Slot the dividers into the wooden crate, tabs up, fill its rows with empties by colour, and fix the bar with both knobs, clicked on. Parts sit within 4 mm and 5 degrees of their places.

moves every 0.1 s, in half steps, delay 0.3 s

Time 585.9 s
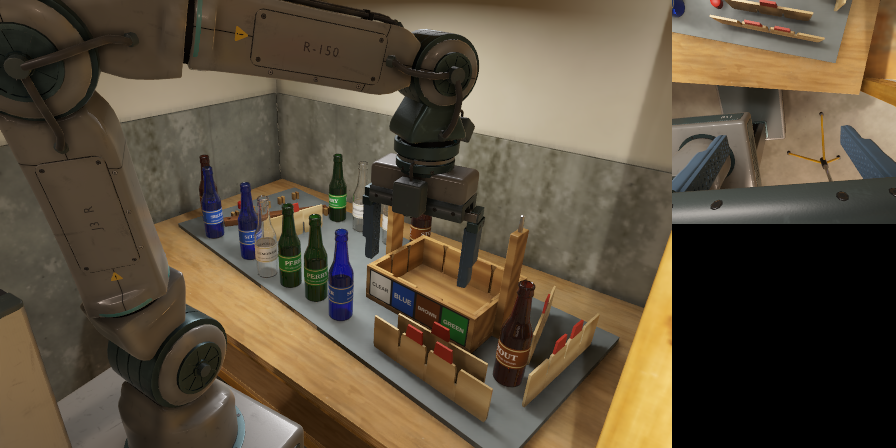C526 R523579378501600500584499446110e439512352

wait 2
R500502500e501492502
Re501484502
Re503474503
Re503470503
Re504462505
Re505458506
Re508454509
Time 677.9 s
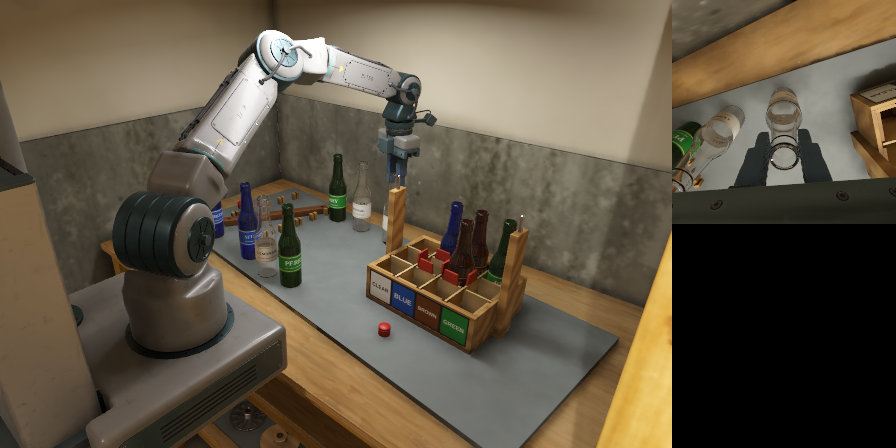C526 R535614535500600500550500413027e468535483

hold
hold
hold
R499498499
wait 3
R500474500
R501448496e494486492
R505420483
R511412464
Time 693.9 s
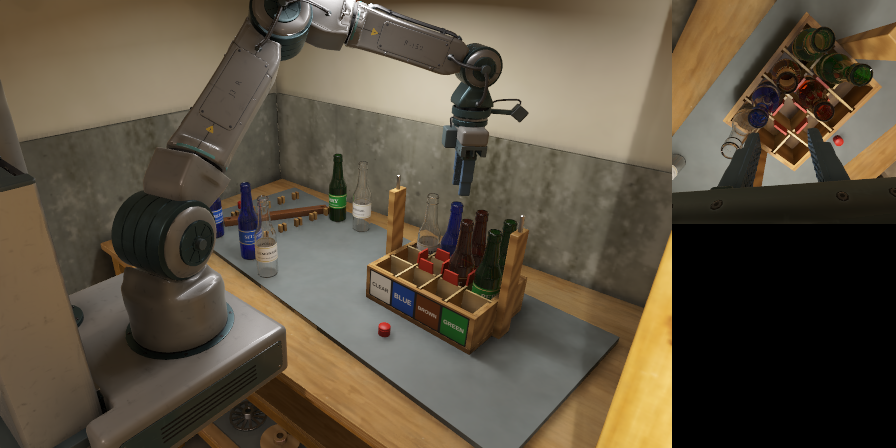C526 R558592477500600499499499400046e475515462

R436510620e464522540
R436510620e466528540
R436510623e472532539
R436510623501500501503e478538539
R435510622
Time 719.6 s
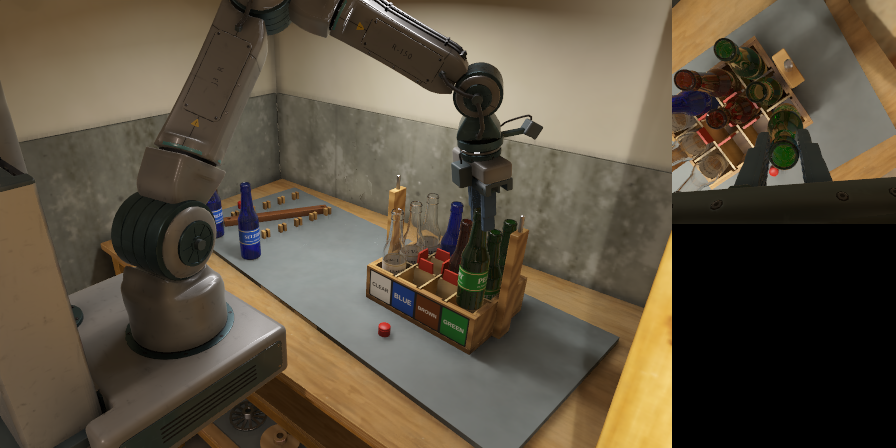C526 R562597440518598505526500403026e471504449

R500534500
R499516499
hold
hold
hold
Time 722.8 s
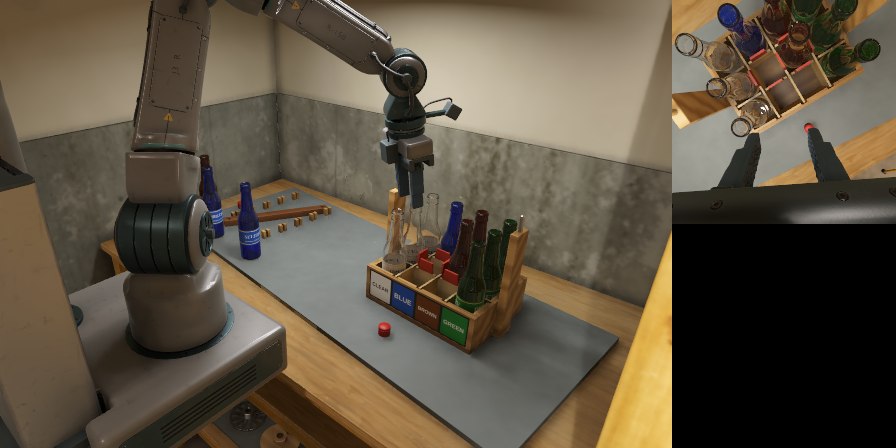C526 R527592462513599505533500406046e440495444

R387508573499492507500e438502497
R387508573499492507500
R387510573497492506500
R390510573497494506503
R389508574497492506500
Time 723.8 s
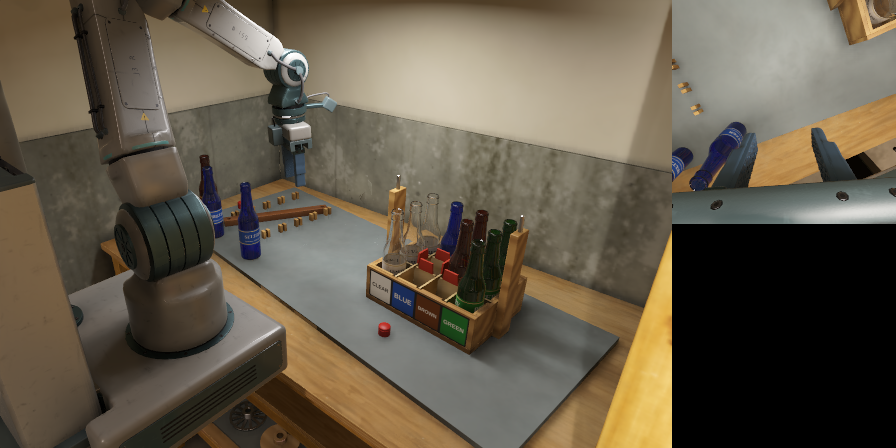C526 R473597498504600501544499410053e414497443

R427506547499496504500
R449504532497496503500
R475502515
hold
hold
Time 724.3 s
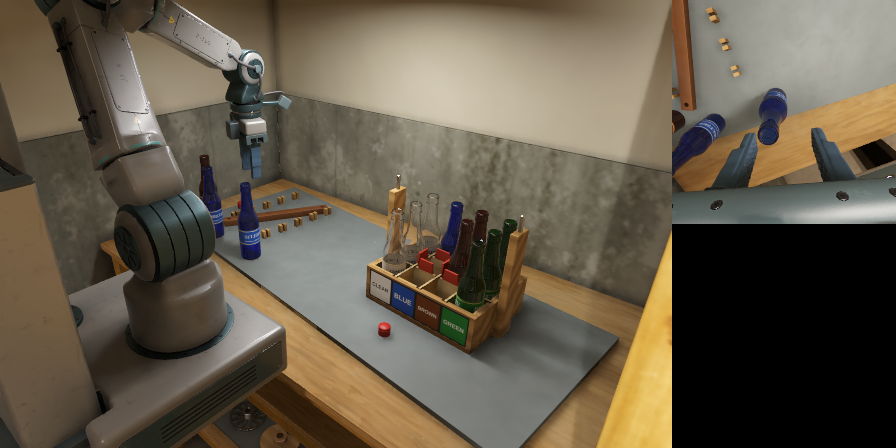C526 R448599514501600500548500412053e403503448

hold
R501526501
R504552501
R504566501
R501560501e493522529
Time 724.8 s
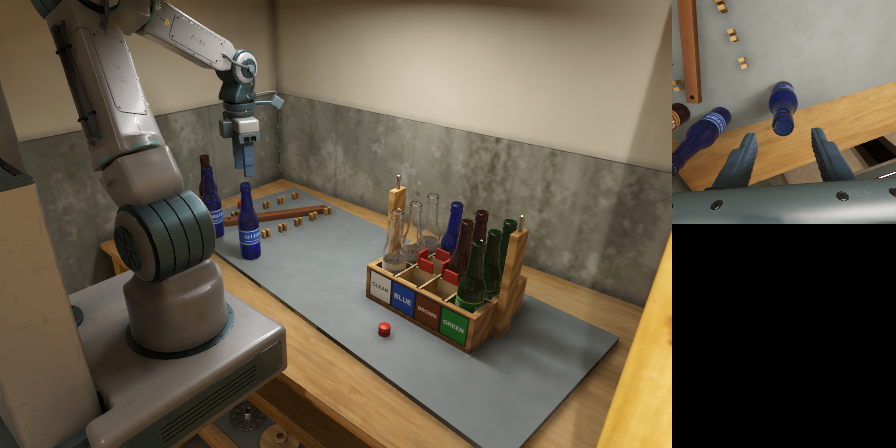C526 R445599516500600499549499413053e402504449

R501542499e492516520
R500522500503500500500e496508510
hold
hold
hold
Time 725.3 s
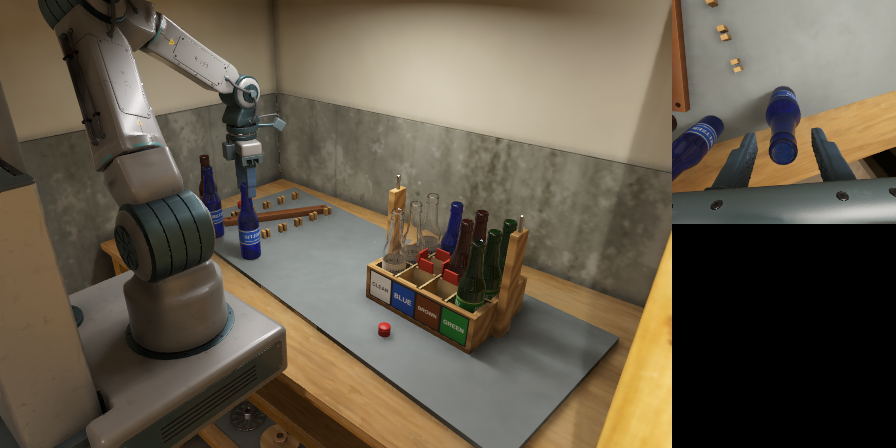C526 R445613516500600499549499413053e401509455

R500500500500500500460
R501500499500500500460
R501500499500500500460
R501500499500500500490
R500500500500500500490
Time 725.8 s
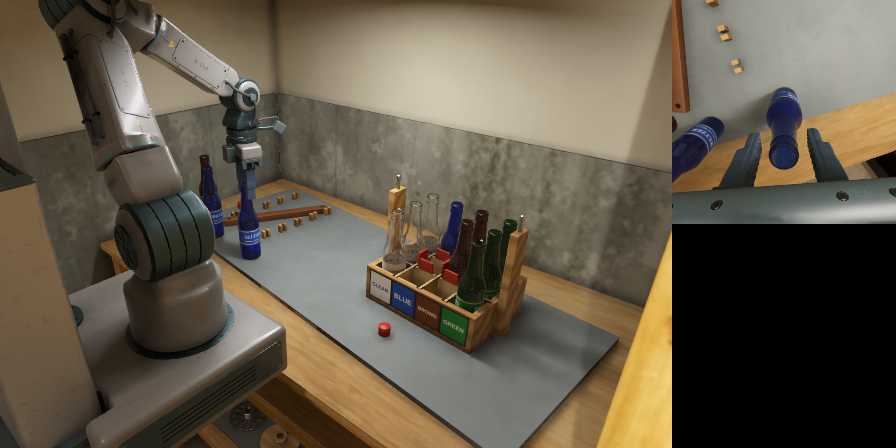C526 R445613516500600500549500413029e400509456

R500500500500500500490
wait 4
R500474500
R503444497
R518416486
R538410473e523462454
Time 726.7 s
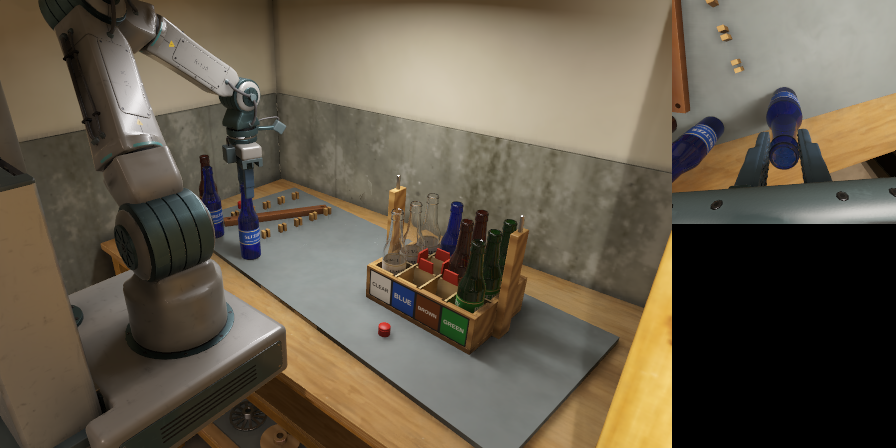C526 R445613516500600500549500413026e400509455

R570428453e536464460
R596454436
R611472423
R614478417
R611480414e554476474
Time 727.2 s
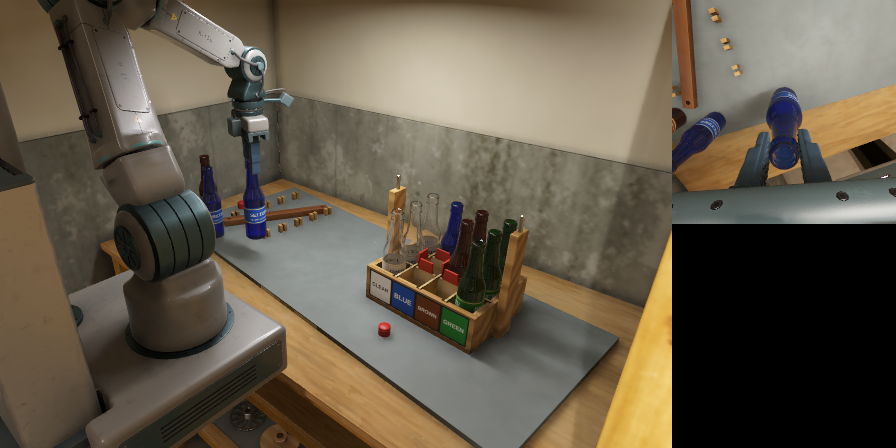C526 R453596511500600501549501413026e405501446

R608480412
R606480410
R605480406
R603478405
R603478405e549490482
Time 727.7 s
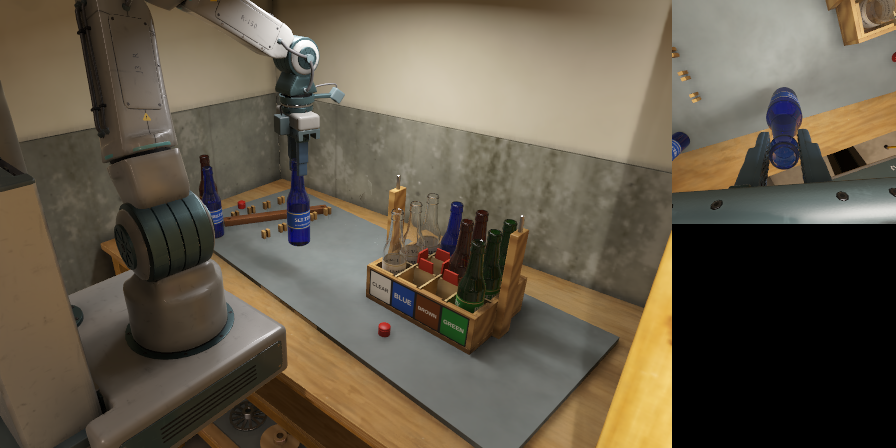C526 R481590490500600500549501413026e421494438

R605478409
R607480413e547504516
R610480427e551514542
R615480443500500497500e561524561
R617480482
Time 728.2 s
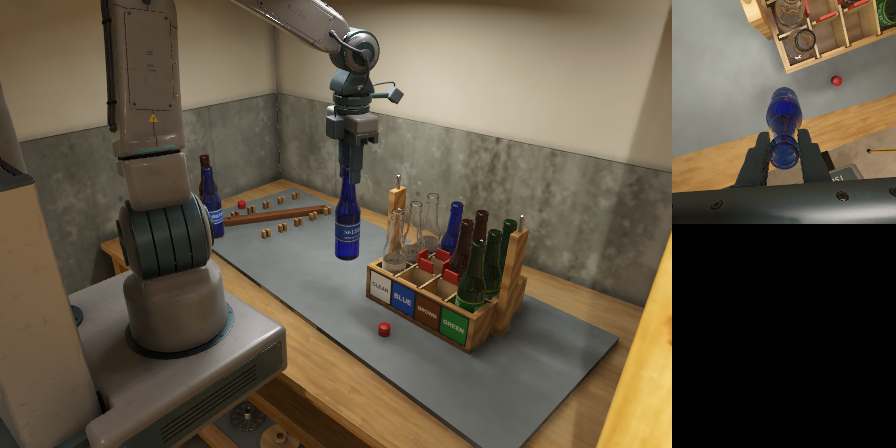C526 R507585466499600500549501413026e435490432

R618482519
R606492556
R587506577
R560518571
R539524552e536542544
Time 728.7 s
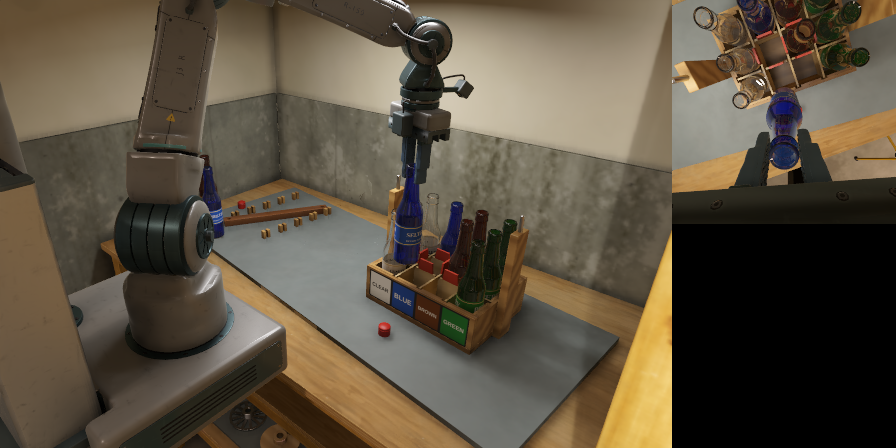C526 R536580457500600500549500413026e452497447

R521518527e517526526
hold
hold
hold
R497512500
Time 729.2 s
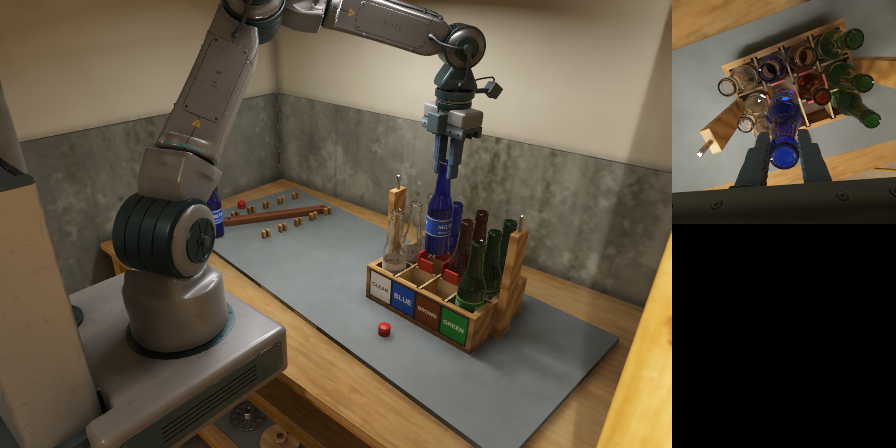C526 R551584471500600500549500413026e465509460

R496528502
R496544502
R499552501
R500562500
R500570500
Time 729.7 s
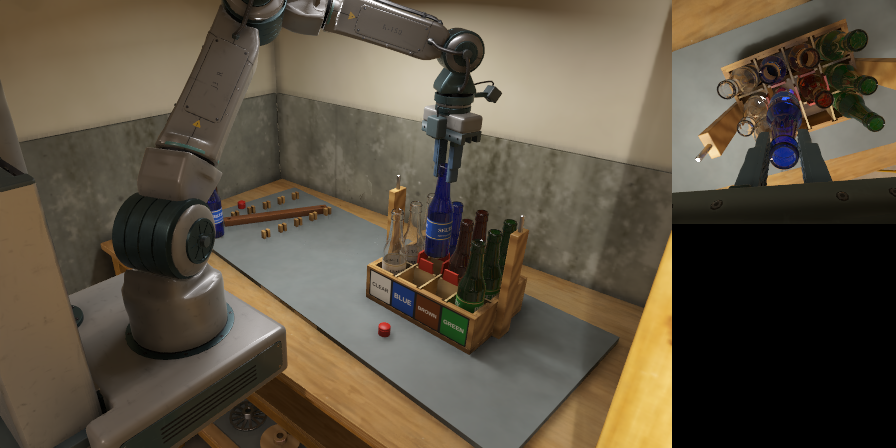C526 R551587471500600500549500413026e465509460

R500572500
R500566500e511522521
R500548497e508518518
R499530499500500497500
R499514499
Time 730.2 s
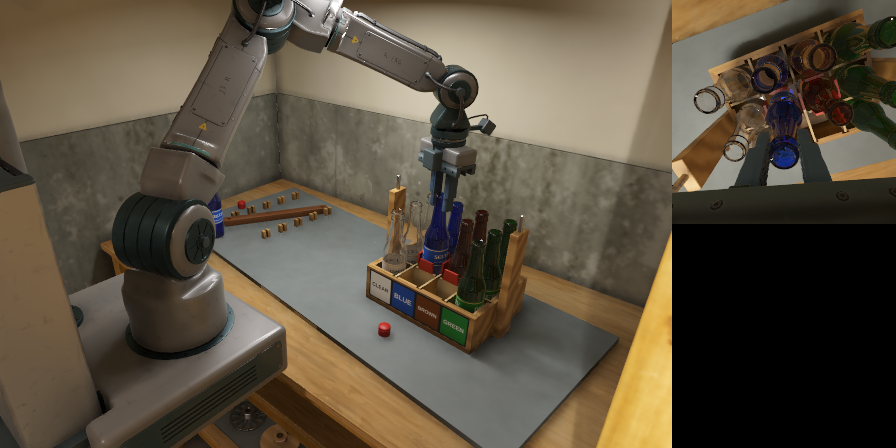C526 R551605472500600500549500413026e469515465

R500504500500500500500
R500500500
hold
R499500499500500500512
hold
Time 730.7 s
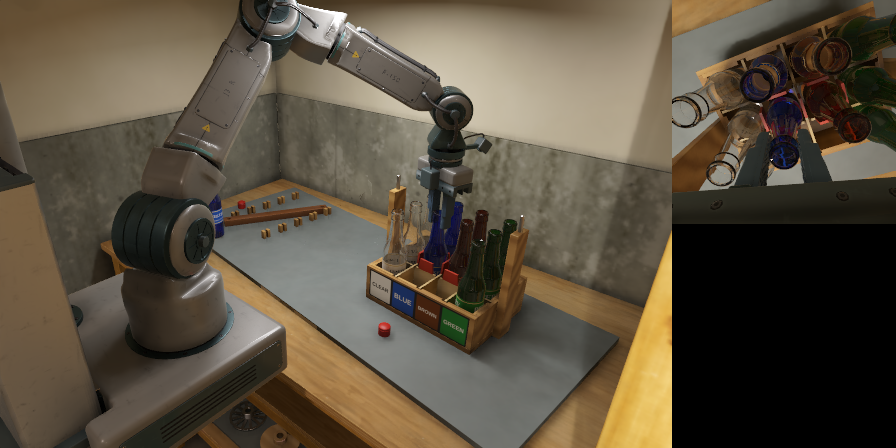C526 R550610471502600500549499413026e469516467

R500500500
hold
hold
hold
hold
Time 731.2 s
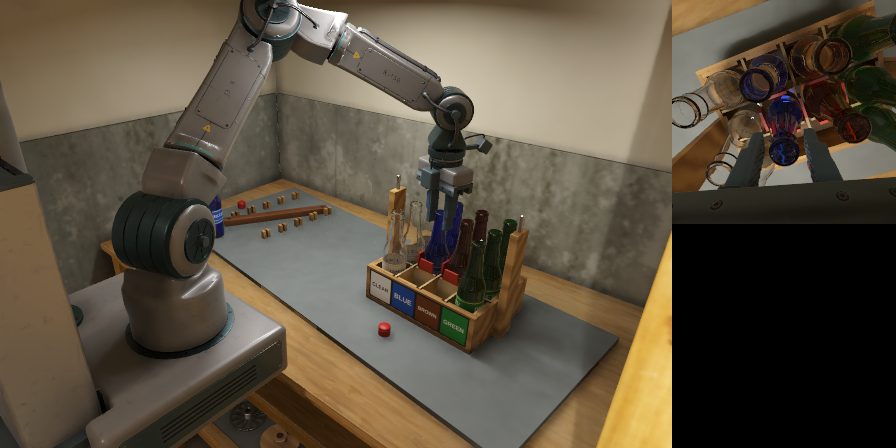C526 R550611471501600500549499413038e470516467

hold
hold
hold
hold
hold
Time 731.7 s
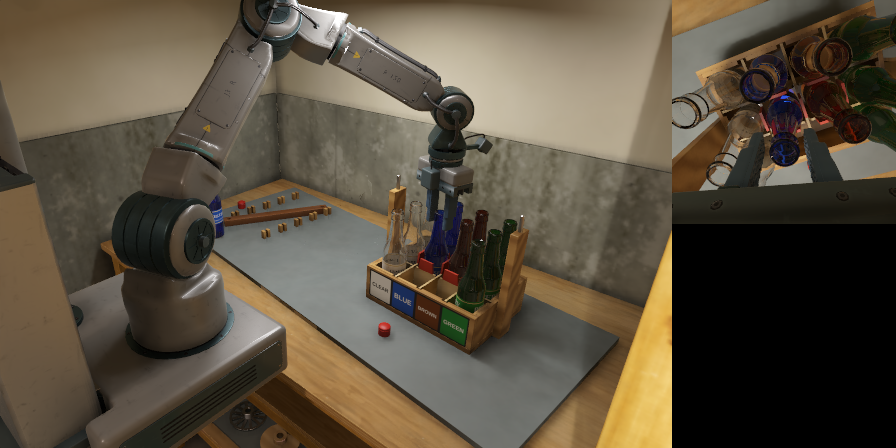C526 R550610471501600500549499413038e470516467

R500476500
R499448501
R489420506
R472408513
R447410528e438462479
R423426540e424464482
R402458554e417468484
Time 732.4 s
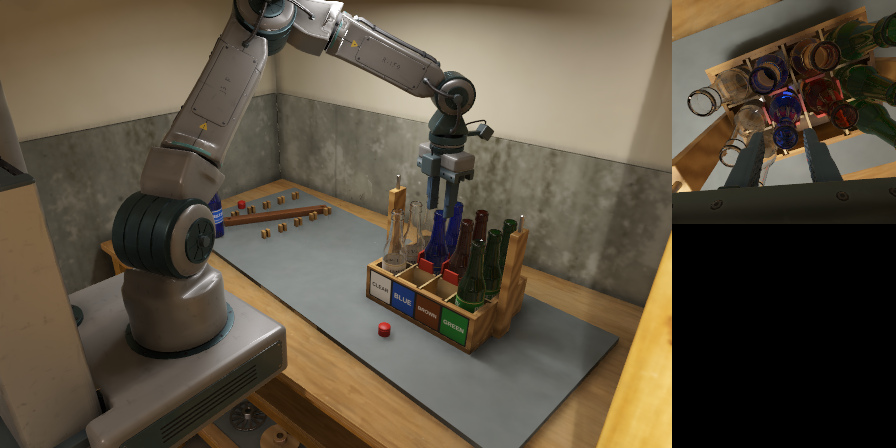C526 R550602472501600500549499413038e467512464

R391484560499500501503e416472483
R384504562e419480485
R382510563499500501504e421484485
R381514565e426488486
R384514565501500501503e430492488
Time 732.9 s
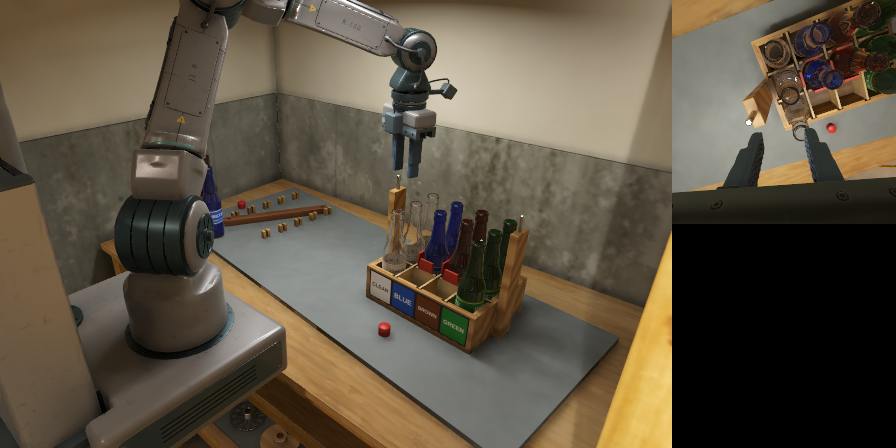C526 R530586483501600500549499413041e448503459

R382514563
R384514562500500500503
R382514563499500501500
R382514563e441510500
R384514565e441516503
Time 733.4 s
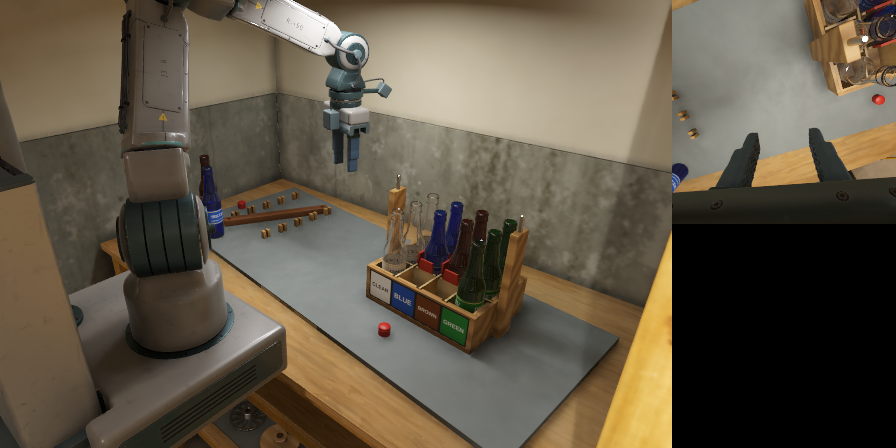C526 R500589499501600500549500413048e429501455

R382514563e442518504
R383512563e446520505
R384512565e447522508
R385514563e448528512
R385514563e450530514
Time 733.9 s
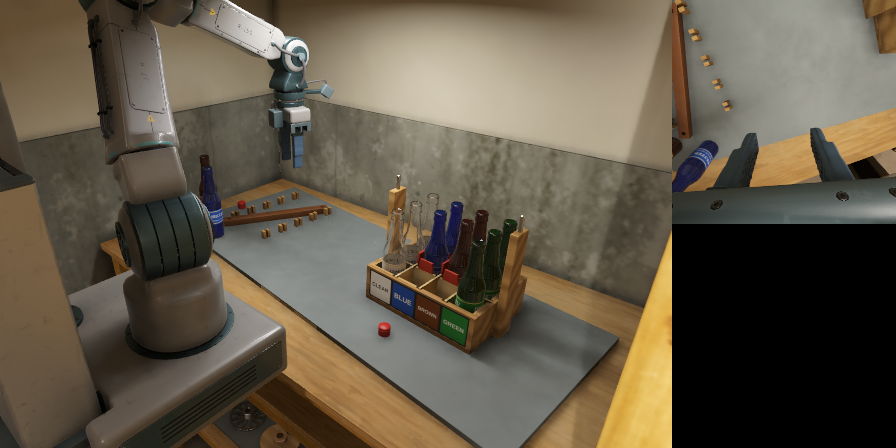C526 R467593517501600500549499413051e411504455

R382514563e451534515
R384512562e454536518
R389512559e458538519
R402512554e465538520
R424510542e475532518
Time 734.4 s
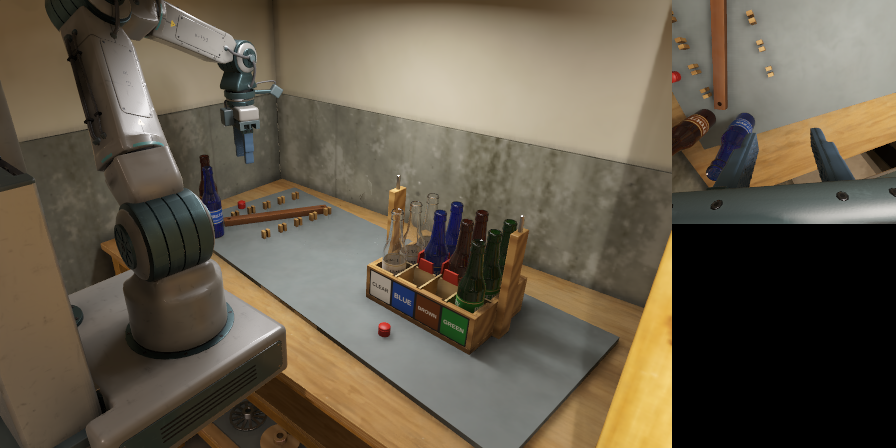C526 R437597533501600500549499413051e398512458

R447506528e484522512
R474502514e492510506
hold
hold
hold
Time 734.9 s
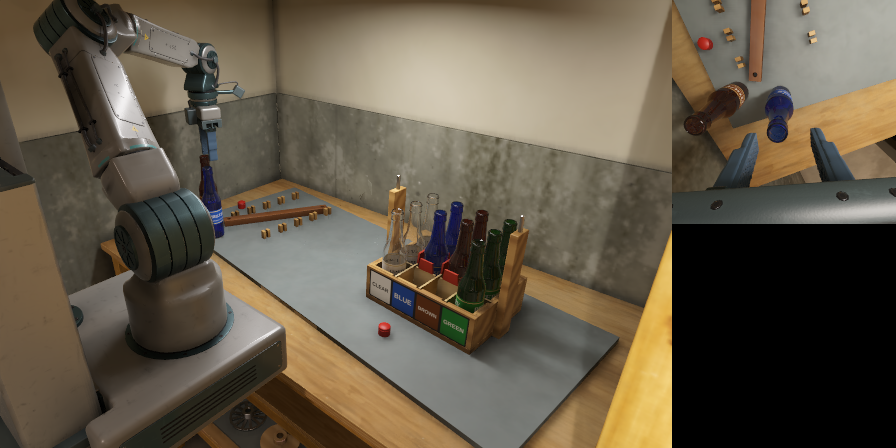C526 R418599543501600500549499413051e392519462

R501526499
R500552500
R500568500
R500560500
R501542499
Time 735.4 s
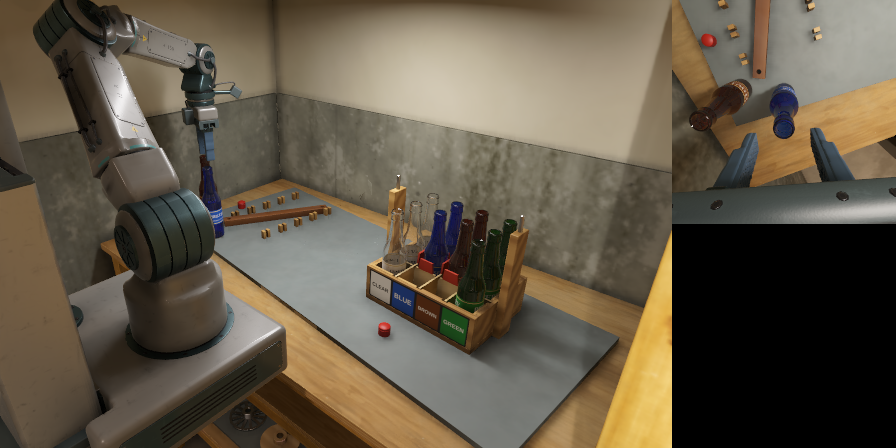C526 R416601544500600500549500413051e392520462

R500522500
hold
hold
hold
R503500500500500500460
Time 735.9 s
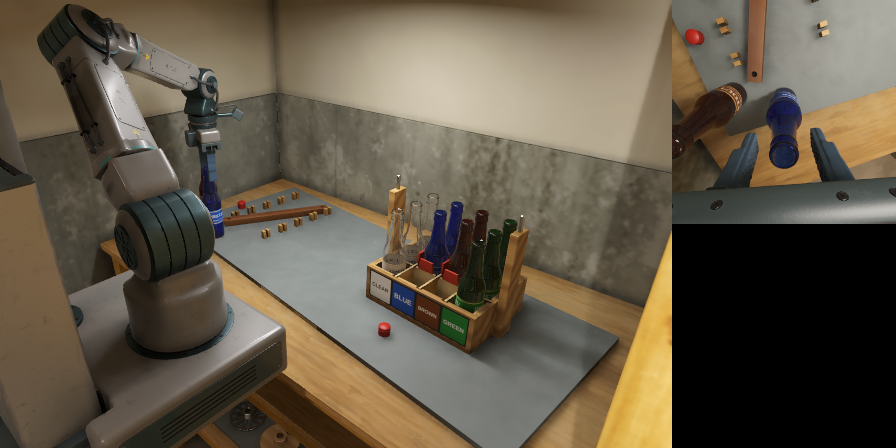C526 R416614544500600500549500413051e390524466

R501500501500500500460
R500500500500500500460
R500498500500500500490
R500498500500500500490
R500498500499500501490
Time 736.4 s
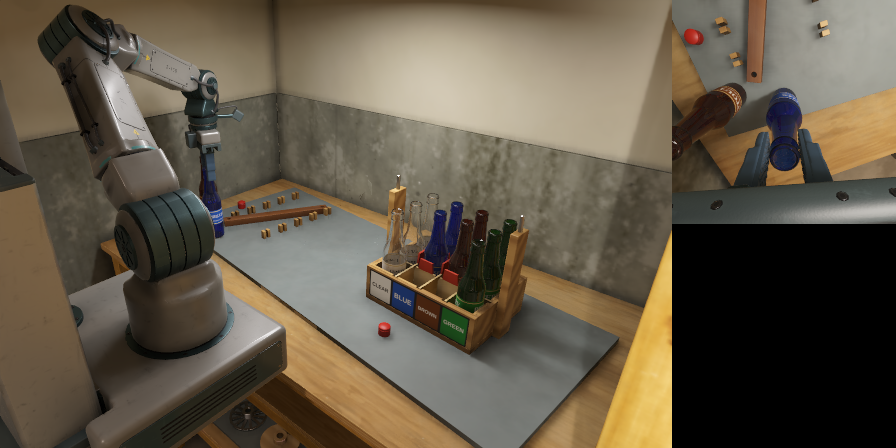C526 R416614544500600500549500413027e391524466

Re496504502
hold
hold
hold
R501500499
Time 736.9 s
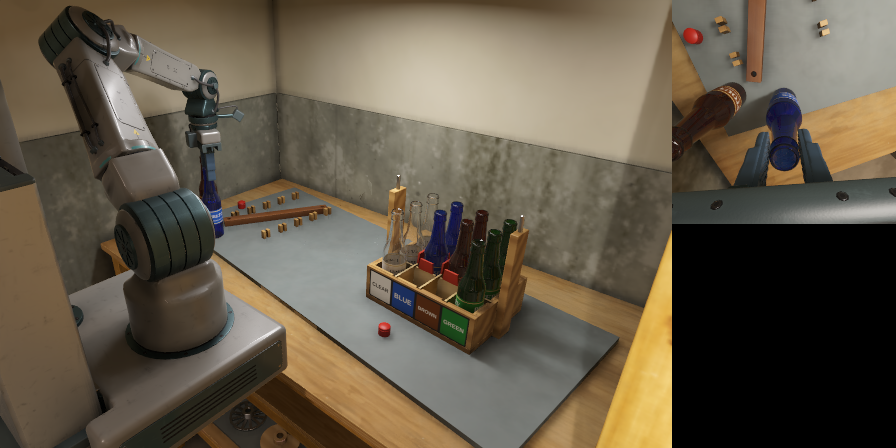C526 R417614544500600499549499413027e390524466

hold
hold
R500474500
R504446498
R517418491
R536410479
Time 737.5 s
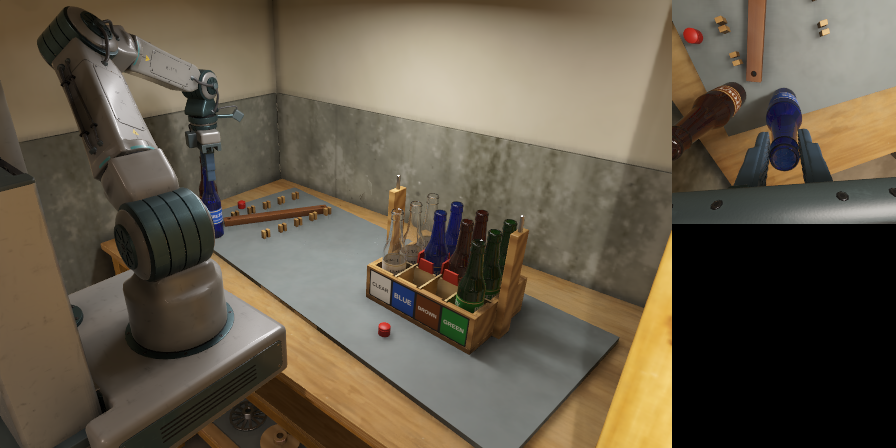C526 R416613544500600499549499413027e390524466

R565428459e527452465
R592456441e531454466
R606480429e537454466
R611486423e544454467
R611490420e545456465
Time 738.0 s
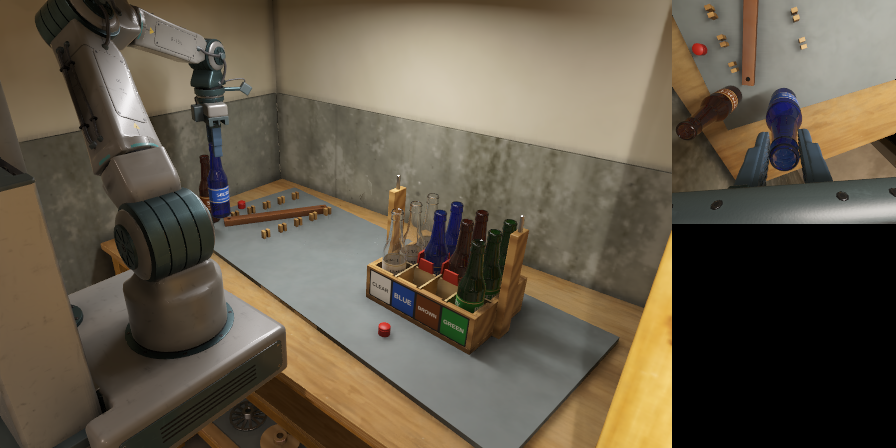C526 R426596538500600499549500413027e395515460

R611488417e547458467
R608488414e549462467
R607488413500500500500e551464465
R604490410e549466464
R602488406e551468462
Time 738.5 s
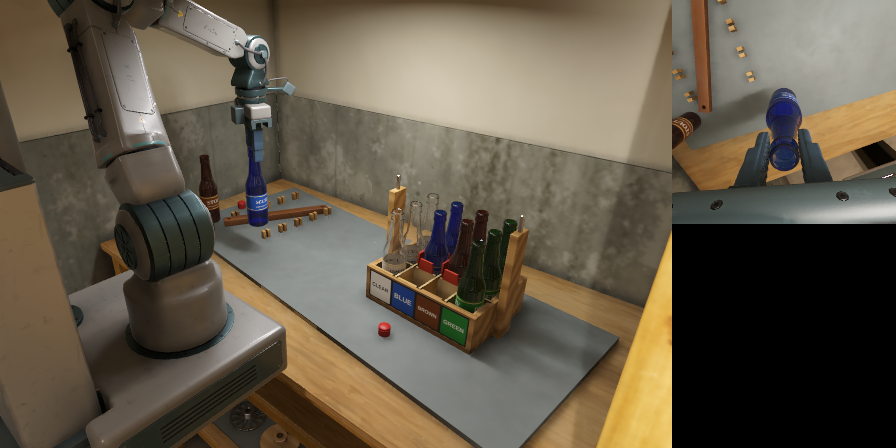C526 R454592518500600499549500413027e406504452

R598488402e551470460
R598488402e551472460
R596490401e552476461
R596490401e549480464
R595488402501500499500e548484468
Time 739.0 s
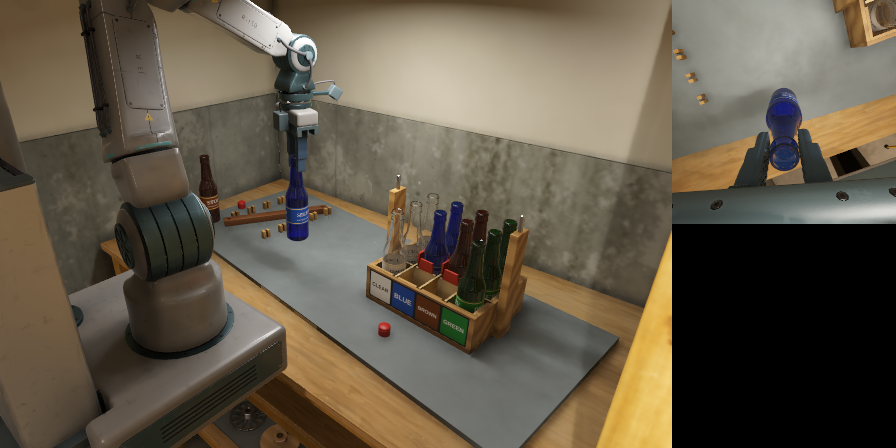C526 R480590495500600500549500413027e419495442

R596488404
R598488405
R602490409
R607488422
R611488438e559522554
